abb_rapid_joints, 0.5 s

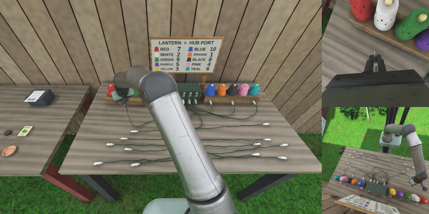R joints -30 48 4 74 -5 38 6, 638 378 102, 29 17 -94, 51 -86 0, 11. Torso joints 491. Base. Head 0 46. Camera 13 150 704, 70 0 -72, 0 -100 0
MoveAbsJ [-30.4,47.6,3.5,74.2,-5.2,38.5,5.5], vmax, fine, tool0;
g_MoveTo 11.5;
Set_torso [490.7];
Set_base [0.0,0.0,0.0];
Set_head [0.0,45.8];

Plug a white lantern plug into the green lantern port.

MoveAbsJ [-35.1,50.8,-6.9,72.9,-3.9,38.2,24.9], vmax, fine, tool0;
g_MoveTo 0.4;
Set_base [0.0,0.1,0.0];
